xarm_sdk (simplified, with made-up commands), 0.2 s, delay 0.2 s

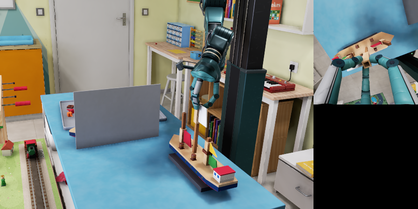R 308 522 243, 14 0 -99, -68 -72 -10, 20, tips 0 -18 152, 16 9 152, -16 9 152. Base. Camera 690 1544 624, -21 -92 -34, -98 21 3
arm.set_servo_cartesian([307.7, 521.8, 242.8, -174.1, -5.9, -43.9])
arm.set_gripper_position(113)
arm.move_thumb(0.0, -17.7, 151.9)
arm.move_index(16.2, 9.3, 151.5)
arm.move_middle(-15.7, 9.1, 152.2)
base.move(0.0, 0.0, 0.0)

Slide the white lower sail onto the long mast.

arm.set_servo_cartesian([311.6, 525.8, 169.0, -175.2, -5.8, -43.8])
arm.set_gripper_position(24)
arm.move_thumb(0.0, -7.7, 146.9)
arm.move_index(11.7, 2.1, 148.2)
arm.move_middle(-9.7, 1.0, 148.1)
